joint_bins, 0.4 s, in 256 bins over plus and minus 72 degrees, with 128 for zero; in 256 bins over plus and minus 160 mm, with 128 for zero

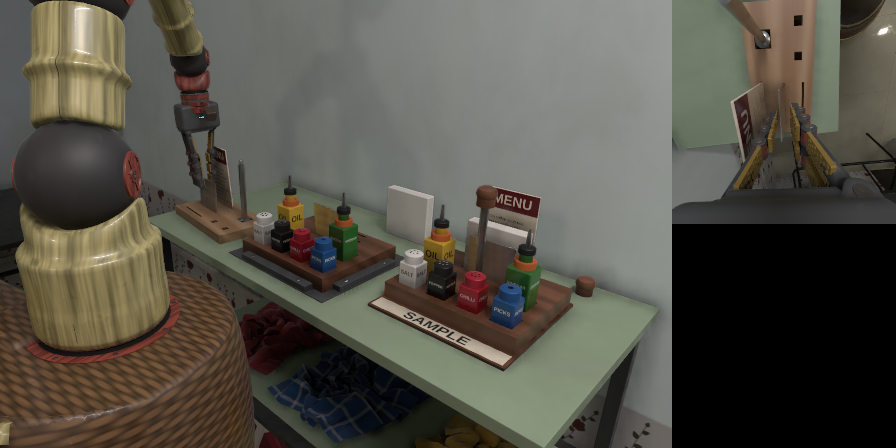R joints -36 23 27 78 -2 50 -34, 558 372 100, 3 -1 -100, -95 32 -3, 20. Torso joints 213. Base. Camera -282 -547 460, 78 50 -37, 54 -84 1

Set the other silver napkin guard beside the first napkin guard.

128 129 129 128 128 127 128 0 128 128 128 128
